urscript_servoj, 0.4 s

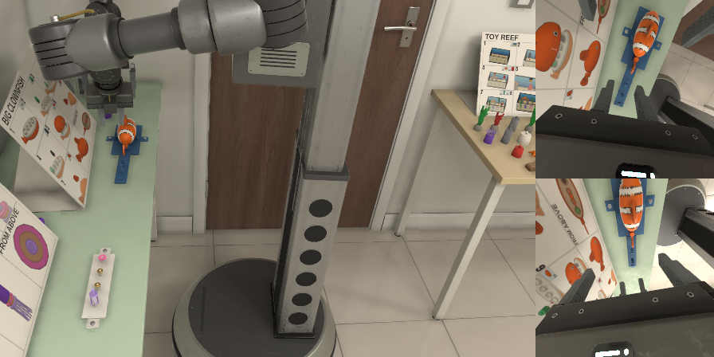R joints 94 29 -130 108 -39 -1 63, 455 -175 181, -5 25 -97, -98 -20 0, 110. L joints 75 0 -106 92 -54 -19 97, 437 -88 153, 7 -33 -94, -98 -21 0, 36. Torso joints 870. Base. Camera 157 1119 892, -10 -79 -60, -99 5 9
servoj([1.6453, 0.5047, -2.2653, 1.8933, -0.6863, -0.0134, 1.1004]) # right
rq_move(0) # right
servoj([1.3101, 0.0054, -1.8552, 1.5980, -0.9352, -0.3305, 1.6929]) # left
rq_move(173) # left
set_torso([0.870])
set_base([0.000, 0.000, 0.0000])

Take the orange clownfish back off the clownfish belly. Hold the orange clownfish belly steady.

servoj([1.6442, 0.4994, -2.2642, 1.8891, -0.6875, -0.0125, 1.1026]) # right
servoj([1.3111, 0.0104, -1.8544, 1.6015, -0.9340, -0.3300, 1.6911]) # left
set_base([0.000, 0.000, -0.1131])
